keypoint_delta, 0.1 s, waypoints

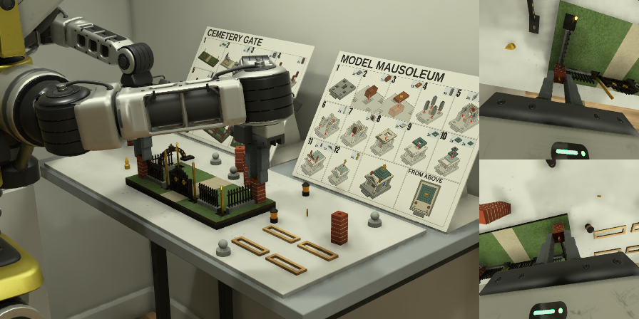R 19 536 1423, -1 100 1, 63 1 -78, 21. L -228 537 1584, 0 100 0, 63 -1 -78, 21. Base. Camera 618, -1 33 94, 100 3 0

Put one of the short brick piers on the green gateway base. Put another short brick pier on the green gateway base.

R500501500493500508507500491 L502500500504500492489499508 B499500500
